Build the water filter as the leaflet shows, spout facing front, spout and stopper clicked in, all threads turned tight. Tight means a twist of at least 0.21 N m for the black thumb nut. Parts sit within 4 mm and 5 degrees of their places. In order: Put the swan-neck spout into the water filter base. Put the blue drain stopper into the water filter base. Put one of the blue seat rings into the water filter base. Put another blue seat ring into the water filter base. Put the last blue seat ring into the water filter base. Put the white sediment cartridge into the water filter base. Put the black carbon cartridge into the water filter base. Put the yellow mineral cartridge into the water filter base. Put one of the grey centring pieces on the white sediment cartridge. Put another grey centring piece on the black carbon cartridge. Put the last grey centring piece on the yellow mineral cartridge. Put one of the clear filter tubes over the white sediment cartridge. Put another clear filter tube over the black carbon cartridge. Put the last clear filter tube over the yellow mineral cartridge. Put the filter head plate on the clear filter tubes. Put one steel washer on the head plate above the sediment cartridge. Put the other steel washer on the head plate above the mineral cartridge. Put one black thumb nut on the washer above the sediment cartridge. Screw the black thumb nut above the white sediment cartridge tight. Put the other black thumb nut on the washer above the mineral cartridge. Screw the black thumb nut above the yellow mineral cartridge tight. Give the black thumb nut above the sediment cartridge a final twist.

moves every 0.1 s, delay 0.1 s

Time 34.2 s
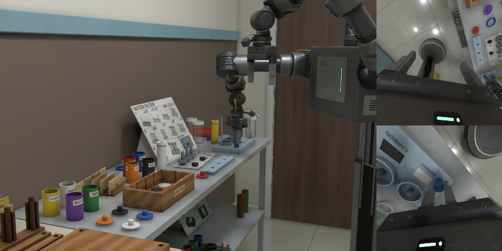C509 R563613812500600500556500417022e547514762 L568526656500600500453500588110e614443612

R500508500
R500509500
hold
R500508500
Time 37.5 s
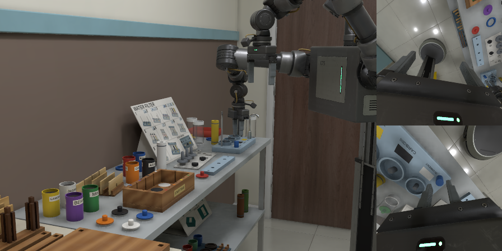C509 R566601814499600500558500419032e547506762 L568526656500600500453500588110e614443612

R534473521500496499500
R532481520500496500500
R525487515
R517492510500498500500
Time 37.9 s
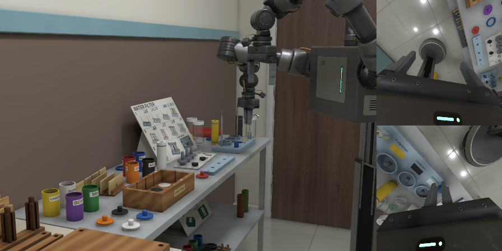C509 R579590822500600500563500422012e549497774 L568526656500600500453500588110e614443612

R509496505
hold
hold
hold
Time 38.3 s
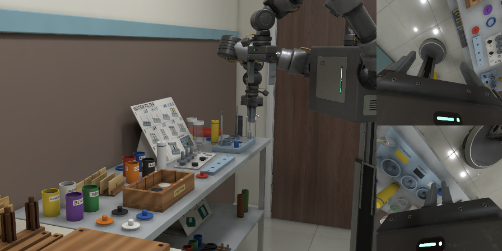C509 R583588824499600500564500423012e550495779 L568526656500600500453500588110e614443612

hold
B501500505
B503500514
B505500525
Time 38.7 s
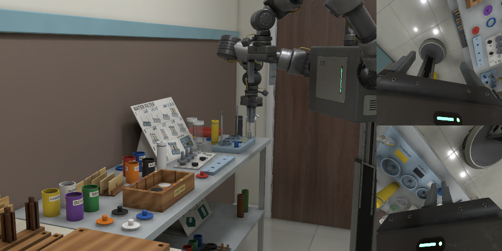C509 R581589823500600500565500424012e550495778 L568526656500600499452501588110e614443612

B506500535
R498499498 L499501497 B508500545
B510500553
L501500498 B511501560
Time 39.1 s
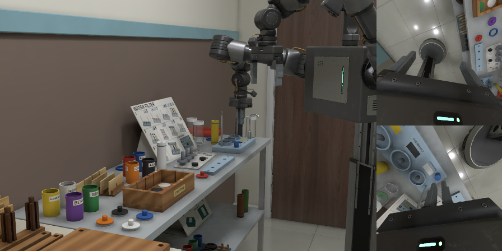C509 R565589811500600500573500432012e540495765 L571526643500600499442501582110e621443605

R500500499 B512501567
B513501571
B514501575
B514501579
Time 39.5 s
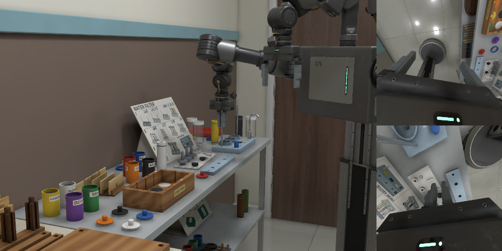C509 R539589784500600500585500448012e526495736 L580526621500600499427501568110e636443595

B515501580
B515501581
B514501578
B514501576
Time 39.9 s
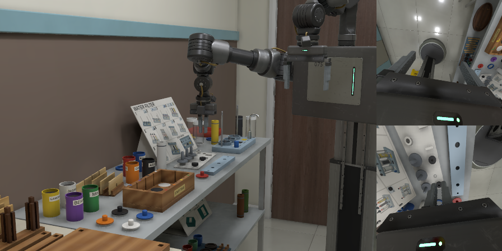C509 R517589748500600500595500470012e516495697 L596526599500600500413500549110e656443587

B514501571
B512501566
B511501561
B510501553
